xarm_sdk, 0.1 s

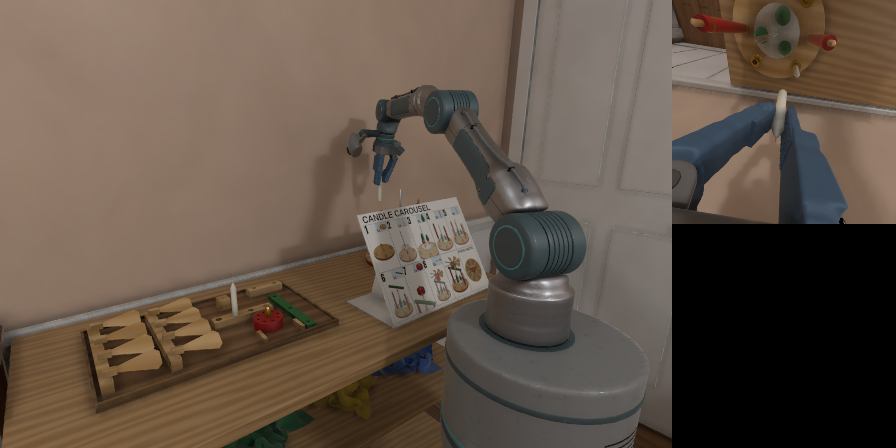R 763 -177 294, 21 0 -98, 5 100 1, 12. Base. Camera -388 686 507, 83 -49 -25, -51 -86 0
arm.set_servo_cartesian([763.4, -177.4, 294.1, 179.2, 11.9, 177.1])
arm.set_gripper_position(116)
base.move(0.0, 0.0, 0.0)

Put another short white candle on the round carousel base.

arm.set_servo_cartesian([771.8, -235.0, 283.6, 179.7, 11.9, 170.7])
arm.set_gripper_position(4)
